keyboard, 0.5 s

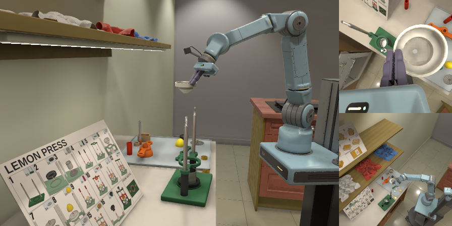R 91 111 1053, -56 77 -32, -50 0 87, 2. Base. Camera 495, 0 22 98, 100 -1 0

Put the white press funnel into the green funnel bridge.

> d58 r13 s101 q7 x2
